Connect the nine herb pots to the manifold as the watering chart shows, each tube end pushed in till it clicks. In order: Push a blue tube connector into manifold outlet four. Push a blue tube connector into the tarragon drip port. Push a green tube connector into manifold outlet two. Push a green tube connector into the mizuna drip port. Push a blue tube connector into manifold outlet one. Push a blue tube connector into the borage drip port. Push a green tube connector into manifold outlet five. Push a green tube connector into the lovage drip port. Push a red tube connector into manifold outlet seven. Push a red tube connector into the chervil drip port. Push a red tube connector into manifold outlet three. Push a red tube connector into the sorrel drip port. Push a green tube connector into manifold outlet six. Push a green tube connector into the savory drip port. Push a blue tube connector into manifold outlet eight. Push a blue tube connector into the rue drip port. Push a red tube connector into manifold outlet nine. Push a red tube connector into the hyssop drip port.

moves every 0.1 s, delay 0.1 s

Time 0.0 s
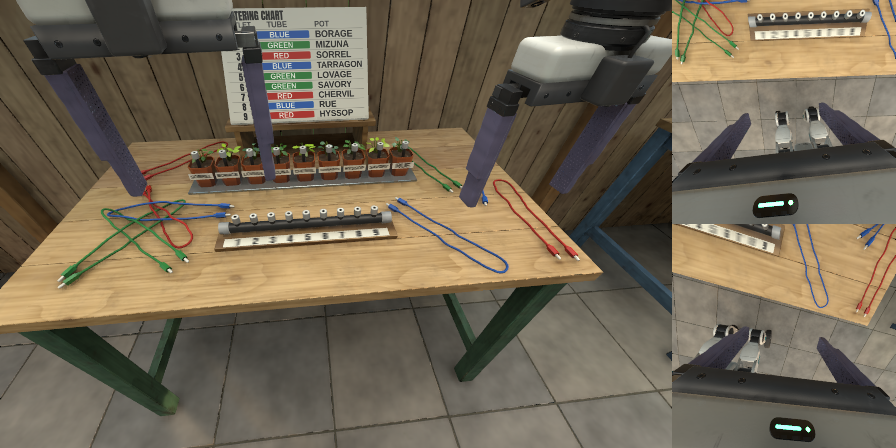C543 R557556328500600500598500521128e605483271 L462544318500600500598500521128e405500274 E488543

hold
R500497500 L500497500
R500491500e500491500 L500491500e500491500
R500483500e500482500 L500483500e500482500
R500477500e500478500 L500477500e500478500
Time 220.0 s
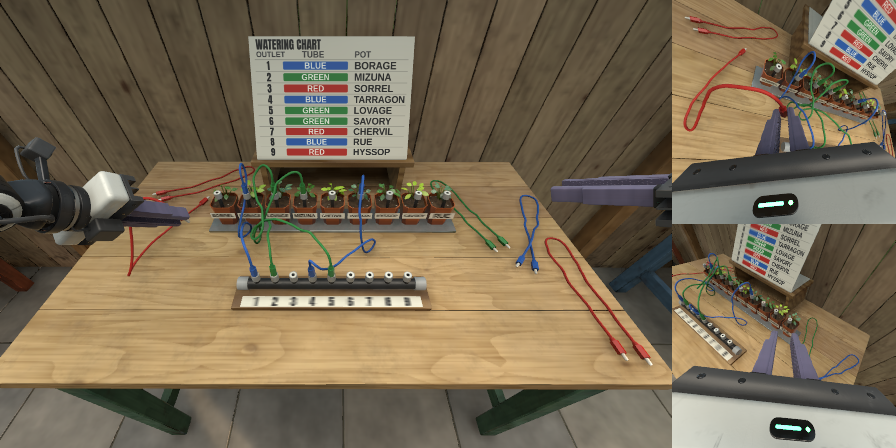C545 R591573346455556570584500554024e635528226 L423596352532571563588453508013e362532248 E500545

L530499480512528522500
L534499481512528522500
L539499483511527520500
L547499484509523517500e509489525
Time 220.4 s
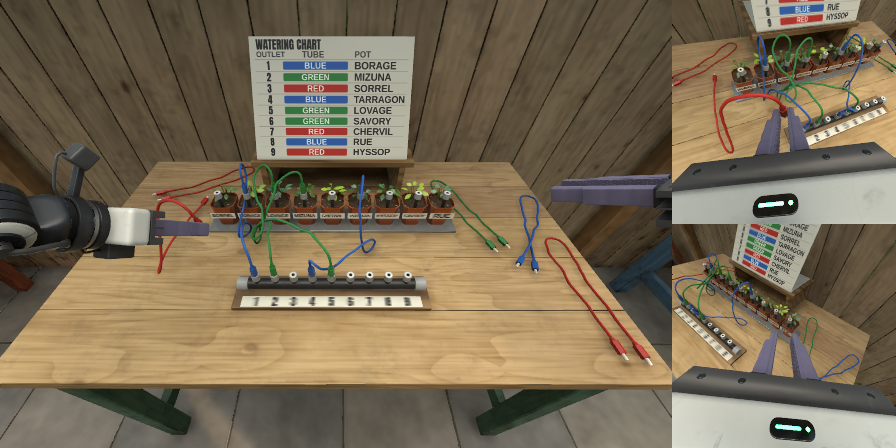C545 R591573346455556570584500554024e635528226 L438596344535570562592486463013e363531250 E500545

L553499486507516513500e515487537
L559497490504508506500e522488547
L563497493e532491555
L564496496e541493557
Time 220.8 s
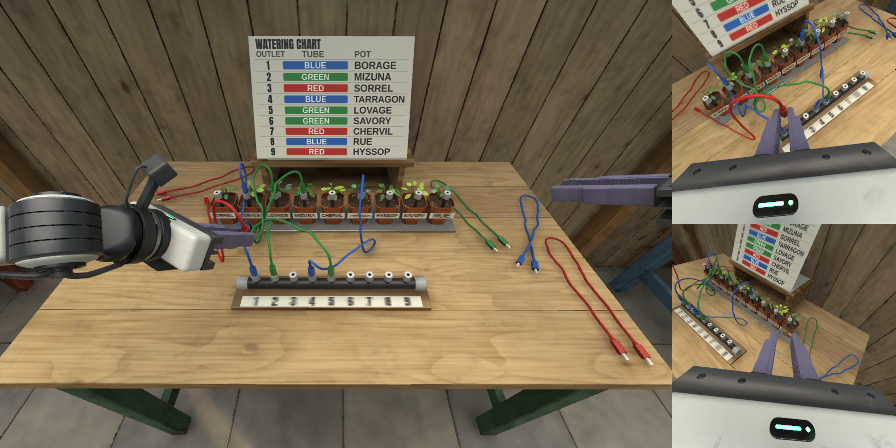C545 R591573346455556570584500554024e635528226 L464595339536571561586500450013e373526270 E500545

L564496499e548495555
L564497501e552497550
L564500501e558500545
L563503501e561502538
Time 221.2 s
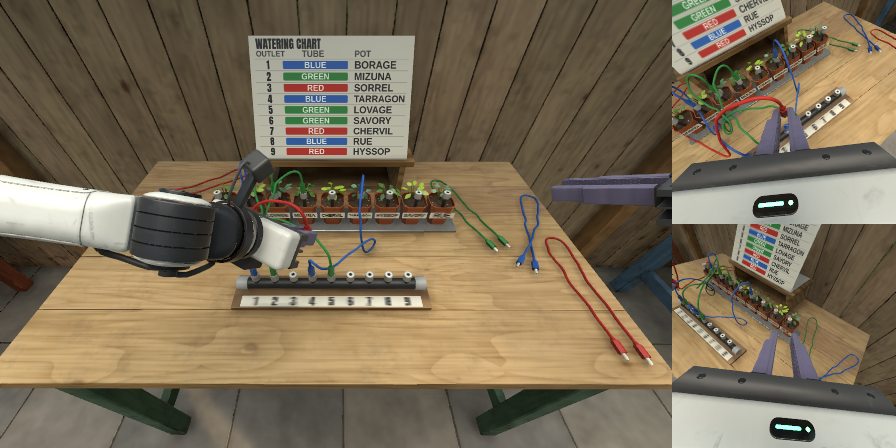C545 R591573346455556570584500554024e635528226 L492594339536571561587500450013e396524293 E500545

L560509502
L552521503e554512523
L538529504e543516515
L519530503
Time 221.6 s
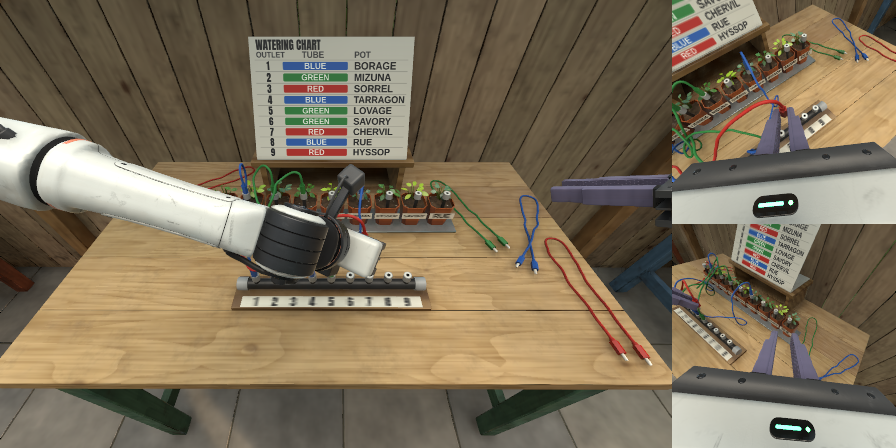C545 R591574346455556570584500554024e635528226 L515604341536571561587500450013e420529304 E500545

L506525502
L500515501
L499507500
hold
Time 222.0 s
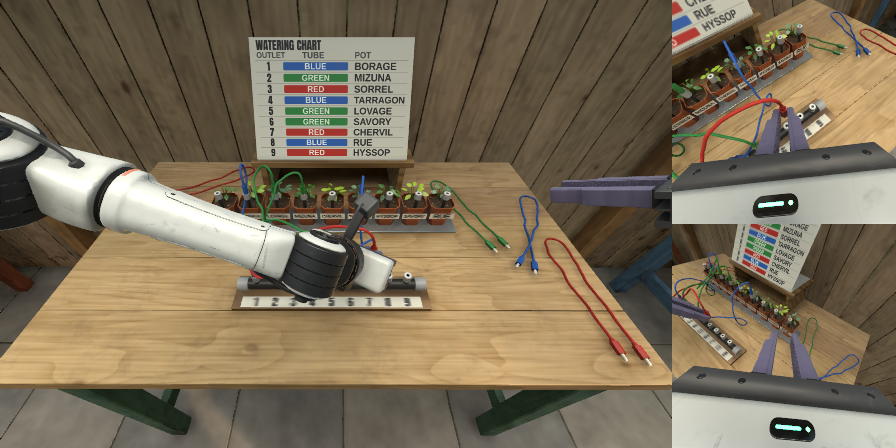C545 R591573346455556570584500554024e635528226 L516610341536570561586499450013e422534304 E500545

hold
hold
hold
L500500500
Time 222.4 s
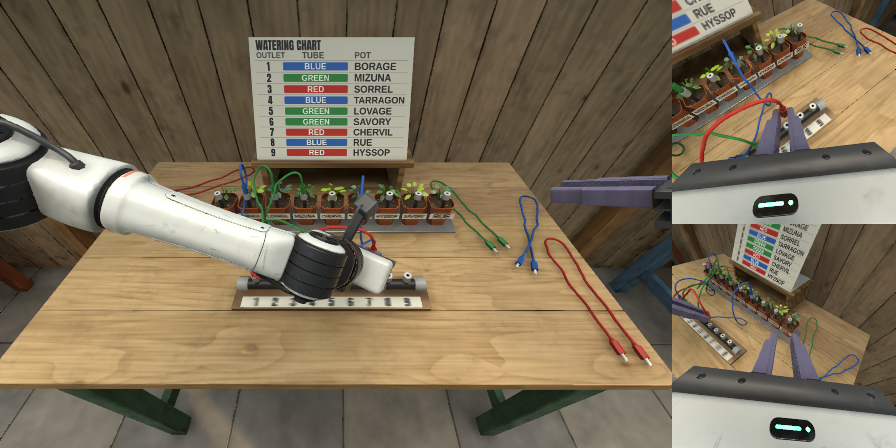C545 R591573346455556570584500554024e635528226 L516610341536570561586499450013e422534304 E500545

L500503500
L500511500
L500518500501500500500
L500521500
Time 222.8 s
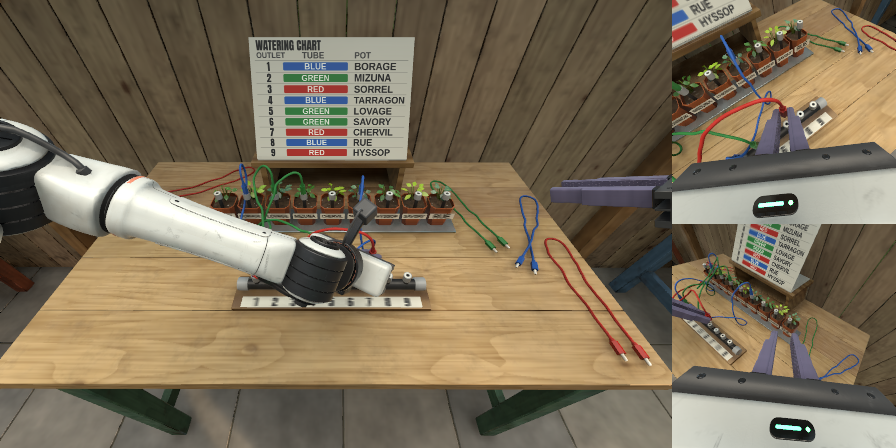C545 R591573346455556570584500554024e635528226 L516614341536570561586500450013e422538304 E500545

L500521500
L500518500
L500514500
L500511500
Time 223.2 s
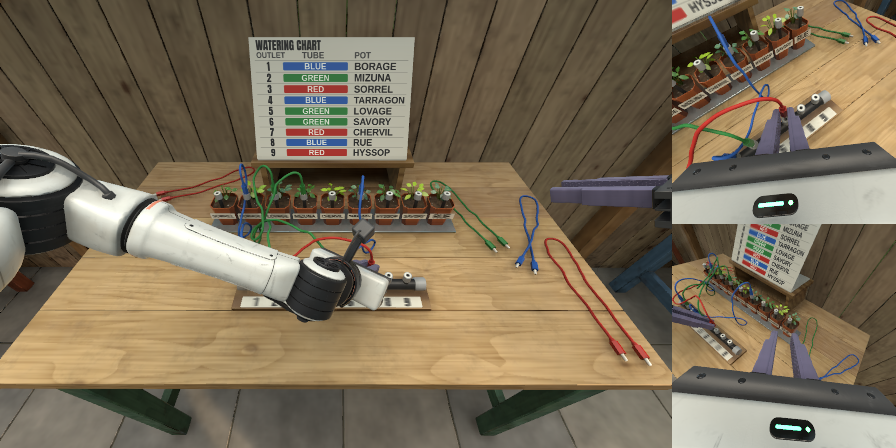C545 R591573346455556570584500554024e635528226 L516623341536570562586500450013e424543304 E500545

L500509500
L500509500
L500510499
L500512499
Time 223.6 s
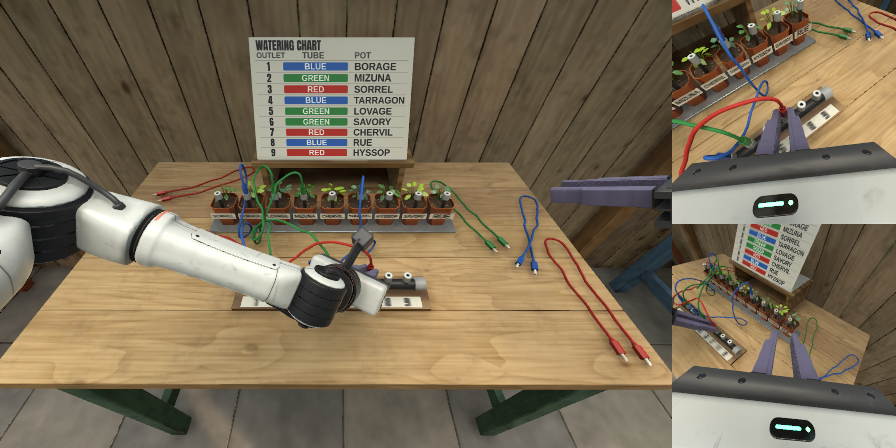C545 R591573346455556570584500554024e635528226 L516626341536569562586500450013e424546304 E500545

L500512499
L500513500
L500511500
hold
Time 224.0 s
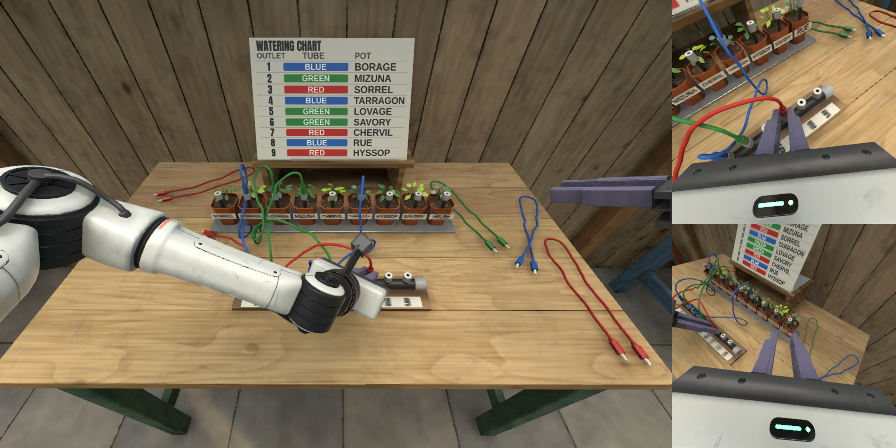C545 R591573347455556570584499554024e635528226 L516627342537568563586500450013e424548304 E500545

L500509500
L500505500
L500502500
hold
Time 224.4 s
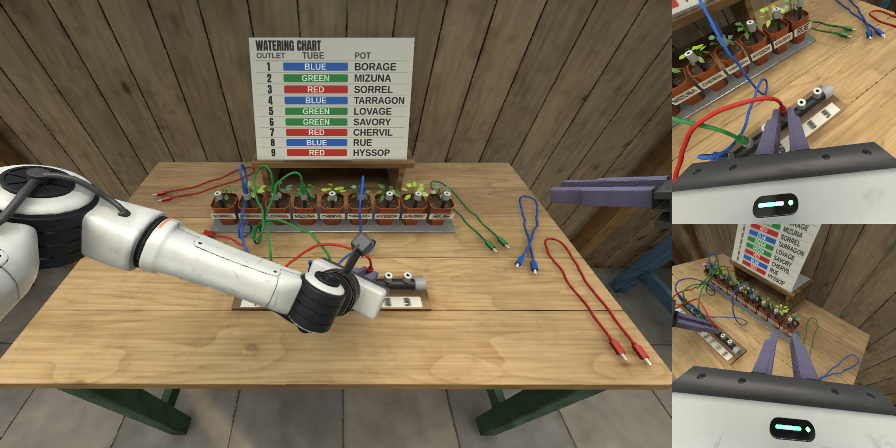C545 R591574346455556570584500554024e635528226 L516627341536569562586500450013e424547304 E500545

hold
L500500500500500500500
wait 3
L500500500500500500514
L500500500500500500511
hold
hold
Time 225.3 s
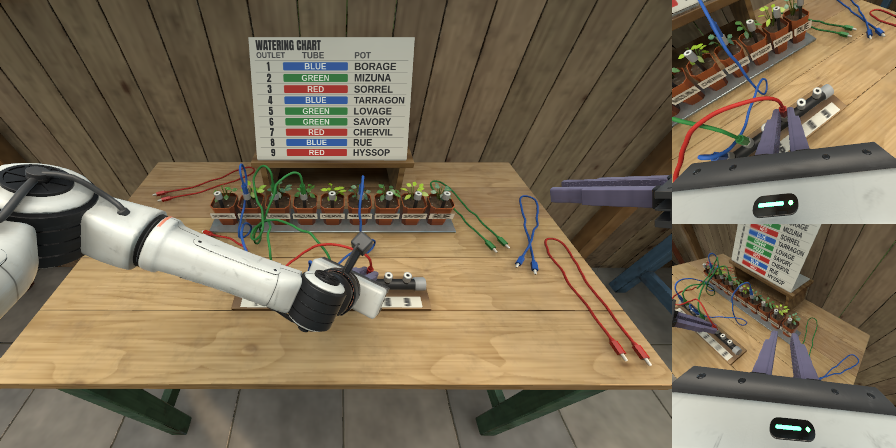C545 R591573346455556570584500554024e635528226 L516627341536569562586500450013e424547304 E500545

hold
hold
hold
L498498498
L496494494499500501500
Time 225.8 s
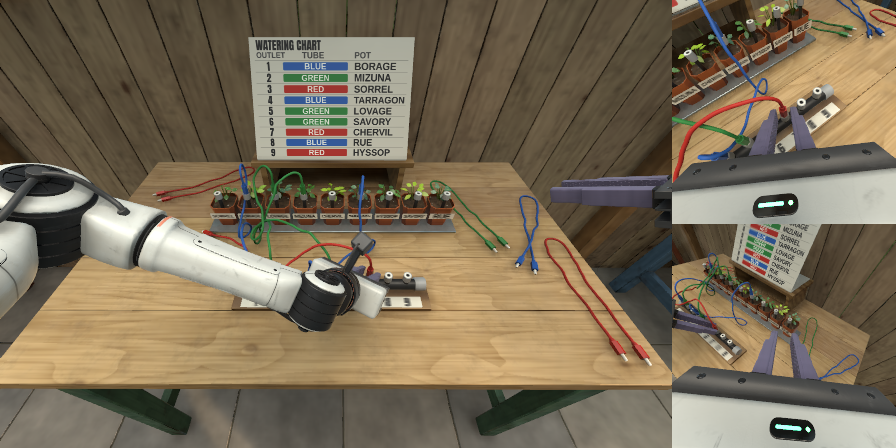C545 R591573346455556570584500554024e635528226 L515626340536570562586500450024e424547304 E500545

L494489489
L492483486500500500500
L491477485
L492471485
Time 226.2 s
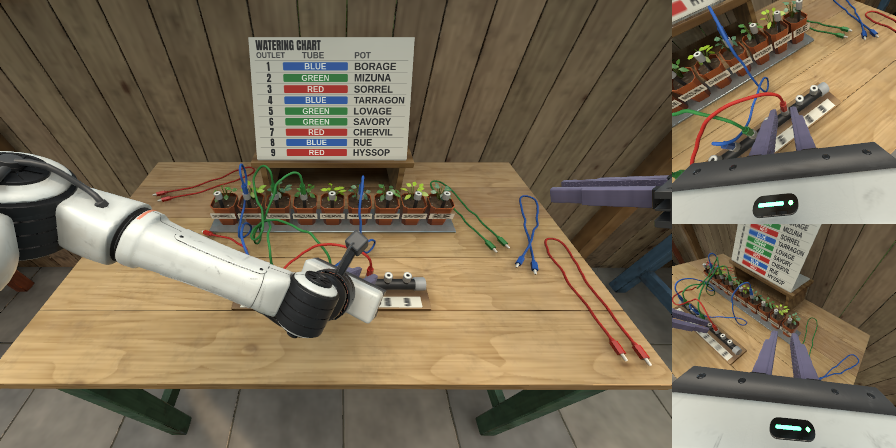C545 R591573346455556570584500554024e635528226 L512619335536570562586500450024e420542304 E500545

L492463488
L491456491499499500500
L484454496496495497500
L474456502492491494500
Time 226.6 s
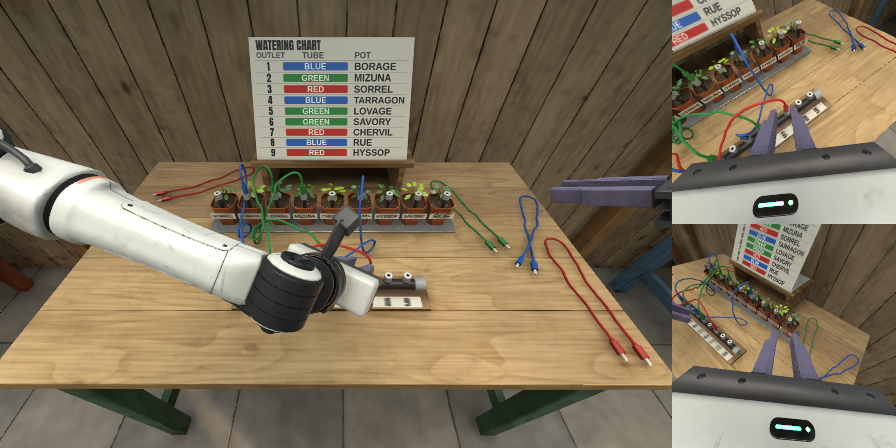C545 R591574346455556570584500554024e635528226 L507601331535571561588497452024e413530302 E500545

L463465511489488493500
L455479519487485491500
L451491524485483490500
L450497526485482490500
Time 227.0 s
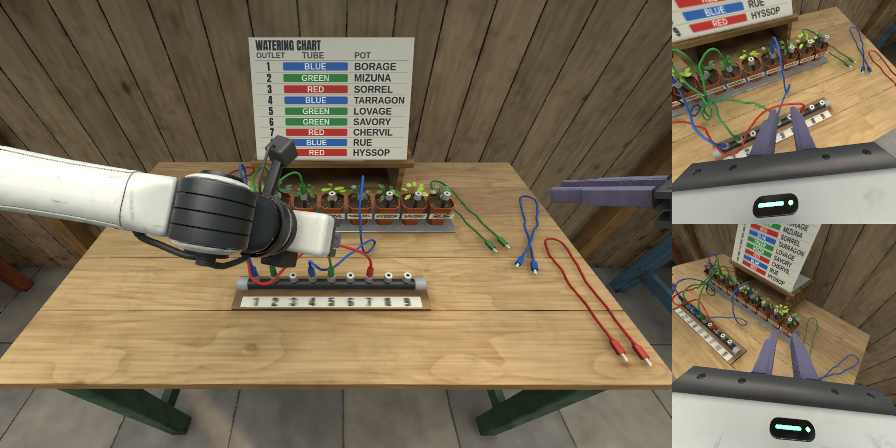C545 R591573346455556570584500554024e635528226 L489591338533577554594478475024e394525291 E500545

L452499526485480491500e472499478
L453500525484479492500e481499483
L453500525484478492500e485501486
L452501525485477492500e489501489
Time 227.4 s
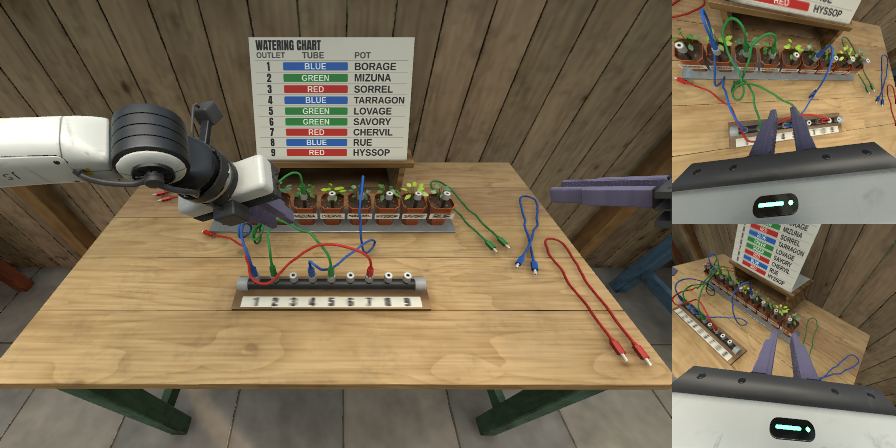C545 R591573346455556570584500554024e635528226 L468590349528585544592463512024e383525283 E500545

L452501525485477493500
L453501525485476494500
L453503525486476495500
L453505526487477496500
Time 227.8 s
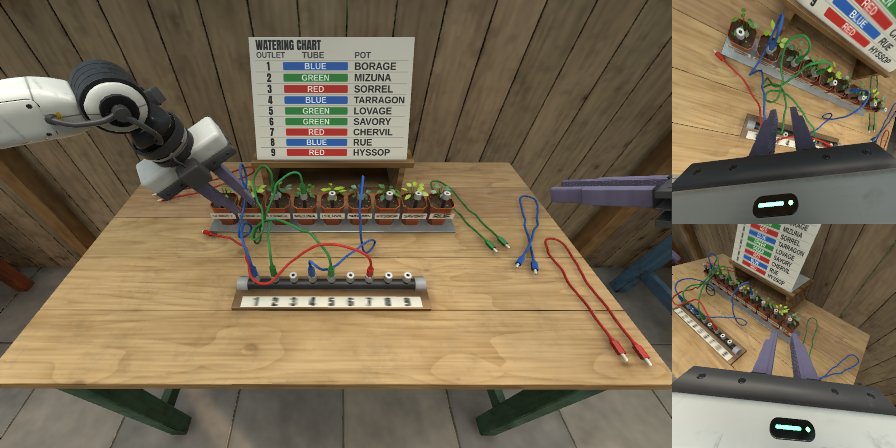C545 R591573346455556570584500554024e635528226 L447591360523591533577462552024e381526281 E500545

L454513525488478497500
L457523524489479497522
L464535522490480498500
L473546518492482499500
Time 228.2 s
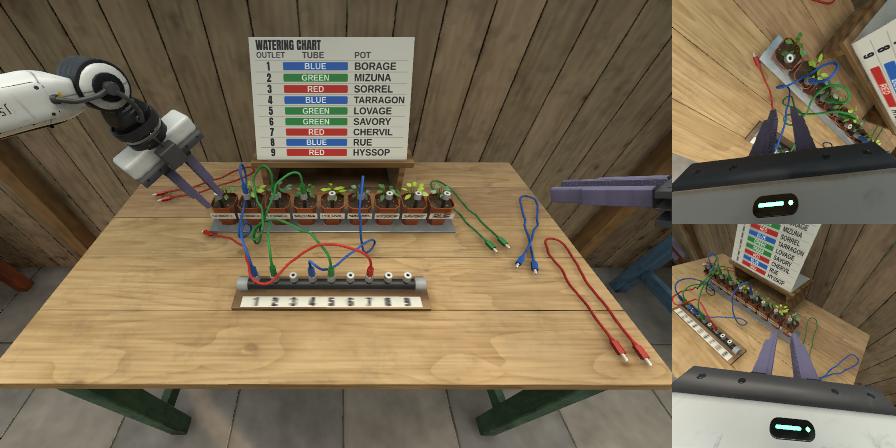C545 R591573346455556570584500554024e635528226 L428600371520595523554470579024e386530286 E500545

L483552513495488500500
L492554508498494501500
L498546505500498501500e510519507
L501535503e508512505
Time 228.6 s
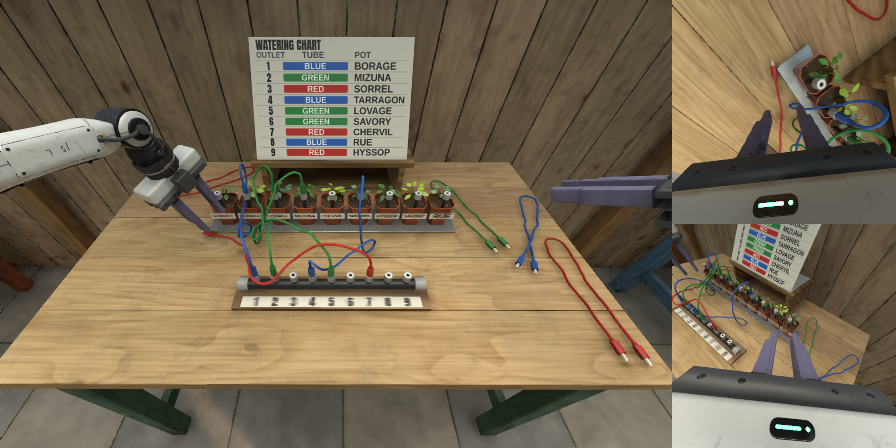C545 R591573346455556570584500554024e635528226 L424622374517597519544475586046e392540291 E500545

L502521502e505509503
L501511501e503506502
L500505501
hold
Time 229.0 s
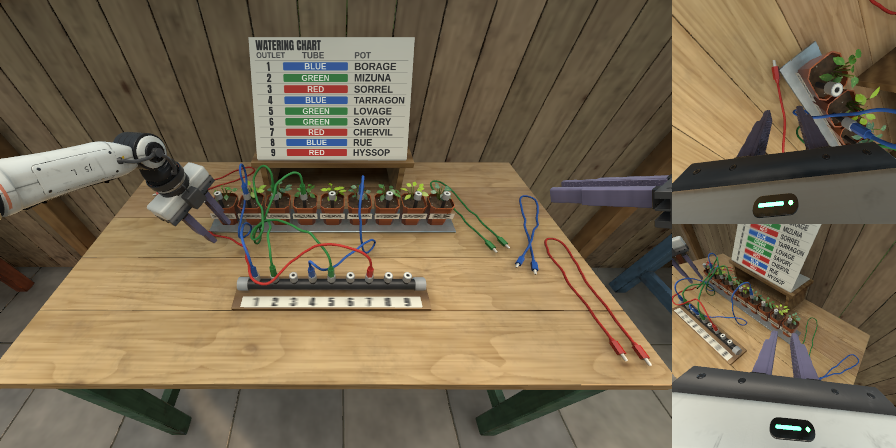C545 R591574346455556570584500554024e635528226 L424629375517596520544474586046e394543292 E500545

hold
L500500500500500500484
L501503501
L502507501
L502512502
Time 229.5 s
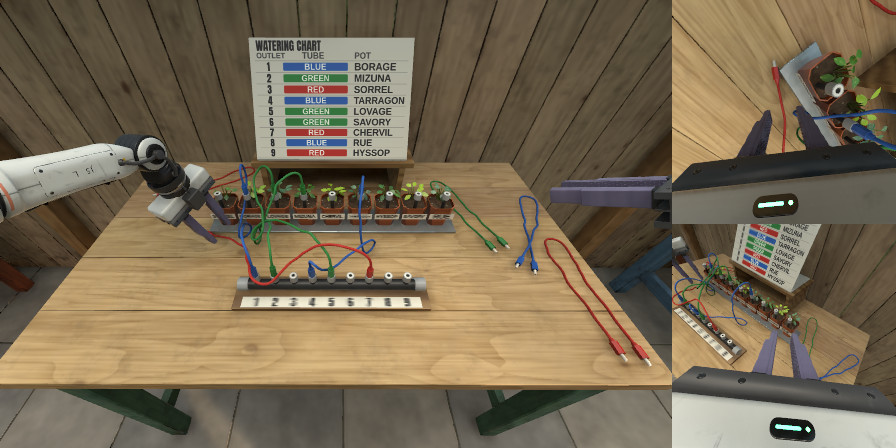C545 R591574346455556570584500554024e635528226 L424630375517596520544474586046e394544292 E500545

L503516503
L503516503
L502513503
L501510502
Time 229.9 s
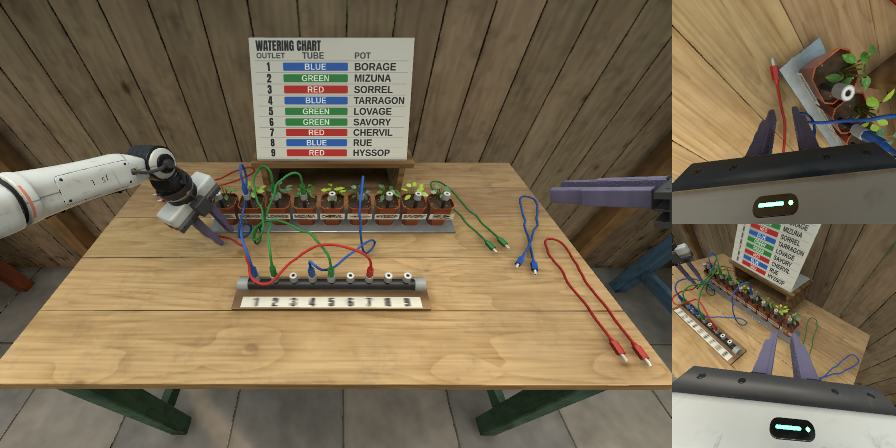C545 R591574346455556570584500554024e635528226 L425636377517596520544474586030e398548294 E500545

L501506502
hold
hold
L500500500500500500470
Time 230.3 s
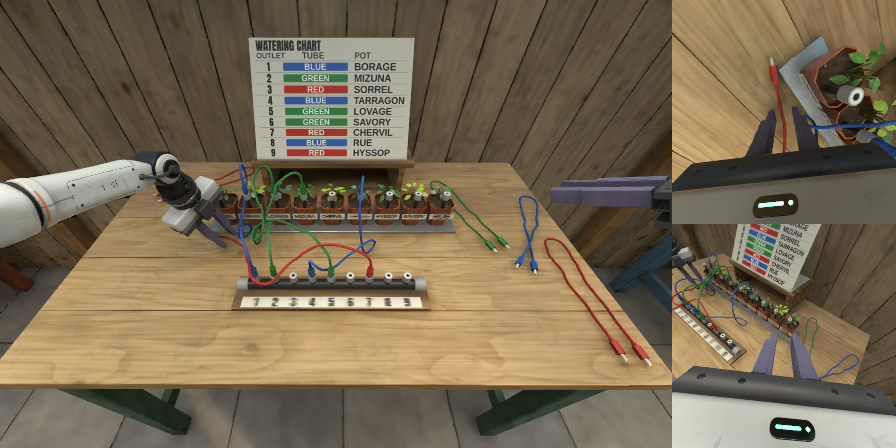C545 R591574346455556570584500554024e635528226 L426639377517596520544474586030e399549294 E500545

hold
hold
hold
hold
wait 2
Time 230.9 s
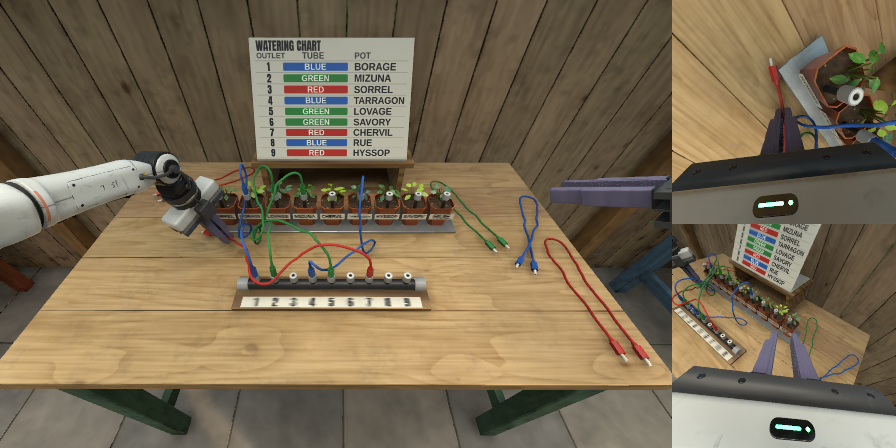C545 R591574346455556570584500554024e635528226 L426639377517596520544474586004e399549294 E500545

hold
L498496497
L496493493
L492489485
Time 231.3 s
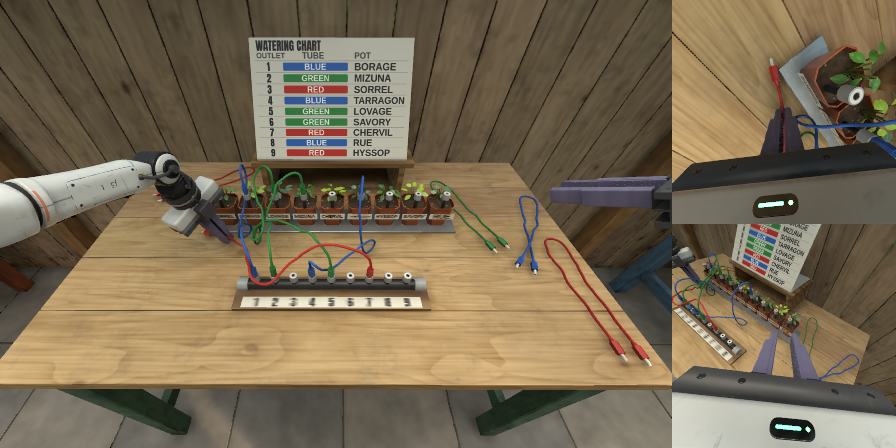C545 R591574346455556570584500554024e635528226 L425638376517596520544474586004e396548293 E500545

L490487478
L490491471
L491497467
L492503465
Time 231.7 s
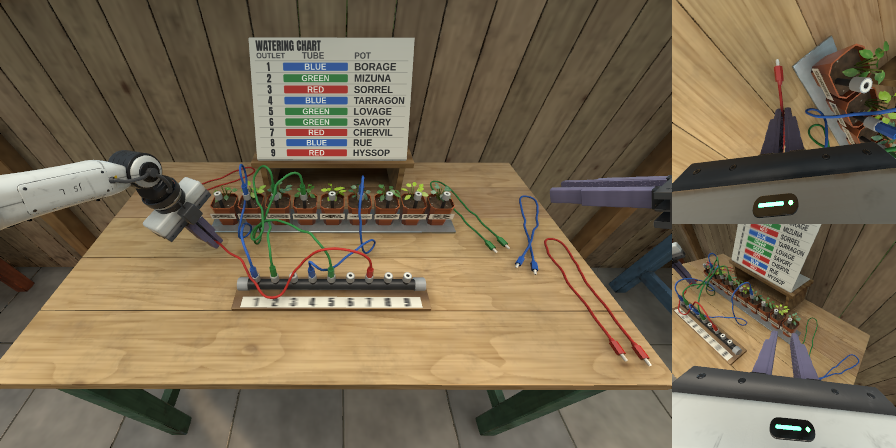C545 R591574346455556570584500554024e635528226 L421634366517596521544474586004e384543284 E500545

L494507465
L496512468
L497516473e488500485
L499516480e493500491
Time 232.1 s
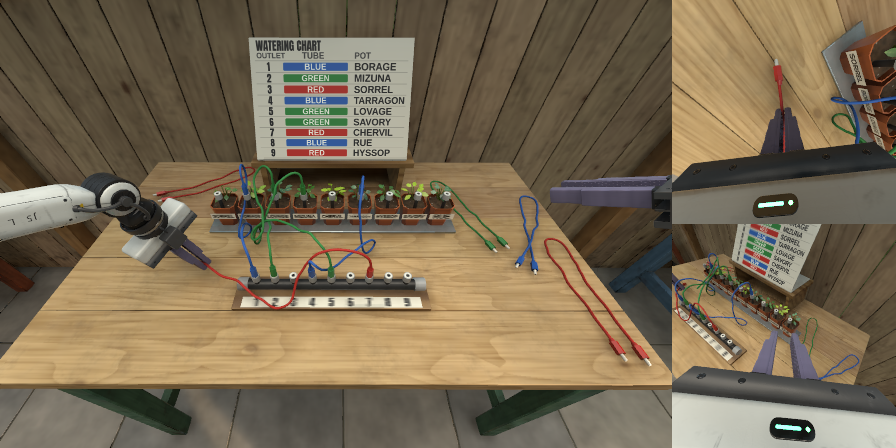C545 R591574346455556570584500554024e635528226 L419638350517596520544474586004e376543275 E500545

L500512487
L500507493
L500504497500500500525
hold
